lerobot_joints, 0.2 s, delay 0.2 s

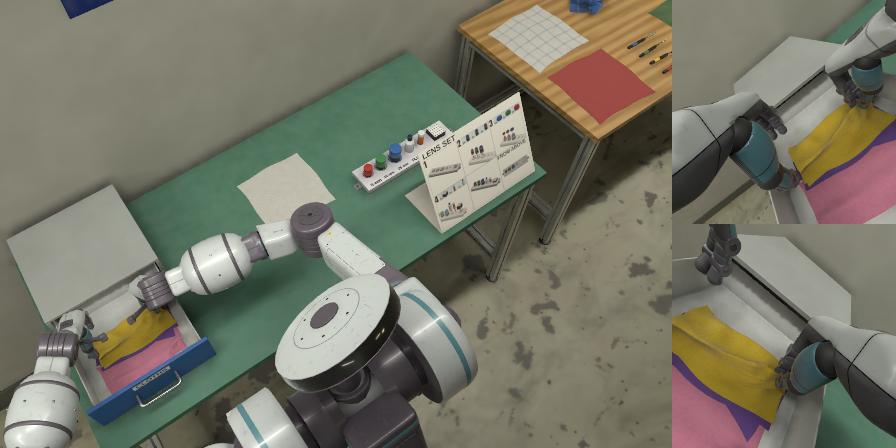R joints 97 3 -91 81 41 -76 76, 736 265 72, -5 0 -100, 99 16 -5, 0, tips 21 46 154, 30 63 155, 5 60 154. L joints 96 77 -84 106 67 -47 27, 707 452 142, 0 0 -100, -99 16 0, 70, tips 21 -12 153, 30 -103 154, 5 -103 154. Torso joints 474. Base. Camera -260 201 1742, 46 -27 -85, -57 -82 -5
{"right_j1.pos": 96.7, "right_j2.pos": 2.8, "right_j3.pos": -90.5, "right_j4.pos": 81.4, "right_j5.pos": 40.7, "right_j6.pos": -75.5, "right_j7.pos": 75.7, "right_grip.pos": 0, "right_thumb_x.pos": 21.1, "right_thumb_y.pos": 46.1, "right_thumb_z.pos": 154.2, "right_index_x.pos": 30.1, "right_index_y.pos": 62.9, "right_index_z.pos": 155.0, "right_middle_x.pos": 5.5, "right_middle_y.pos": 60.3, "right_middle_z.pos": 153.9, "left_j1.pos": 96.1, "left_j2.pos": 77.1, "left_j3.pos": -83.7, "left_j4.pos": 105.6, "left_j5.pos": 66.8, "left_j6.pos": -46.6, "left_j7.pos": 27.5, "left_grip.pos": 59, "left_thumb_x.pos": 21.4, "left_thumb_y.pos": -12.3, "left_thumb_z.pos": 153.2, "left_index_x.pos": 30.0, "left_index_y.pos": -103.1, "left_index_z.pos": 154.4, "left_middle_x.pos": 5.4, "left_middle_y.pos": -103.1, "left_middle_z.pos": 154.0, "t1.pos": 474.2, "forward.pos": 0.0, "left.pos": 0.0, "turn_left.pos": 0.0}

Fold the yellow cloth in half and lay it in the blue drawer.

{"right_j1.pos": 96.2, "right_j2.pos": 3.4, "right_j3.pos": -89.8, "right_j4.pos": 84.2, "right_j5.pos": 42.1, "right_j6.pos": -78.0, "right_j7.pos": 76.3, "right_grip.pos": 0, "right_thumb_x.pos": 23.0, "right_thumb_y.pos": 64.1, "right_thumb_z.pos": 148.6, "right_index_x.pos": 28.9, "right_index_y.pos": 51.1, "right_index_z.pos": 151.0, "right_middle_x.pos": 6.0, "right_middle_y.pos": 56.6, "right_middle_z.pos": 152.1, "left_j1.pos": 96.1, "left_j2.pos": 77.1, "left_j3.pos": -83.7, "left_j4.pos": 105.6, "left_j5.pos": 66.8, "left_j6.pos": -46.6, "left_j7.pos": 27.5, "left_grip.pos": 59, "left_thumb_x.pos": 21.3, "left_thumb_y.pos": -11.9, "left_thumb_z.pos": 153.8, "left_index_x.pos": 30.1, "left_index_y.pos": -103.2, "left_index_z.pos": 154.4, "left_middle_x.pos": 5.5, "left_middle_y.pos": -103.1, "left_middle_z.pos": 154.0, "t1.pos": 474.2, "forward.pos": 0.1, "left.pos": -0.2, "turn_left.pos": 0.0}
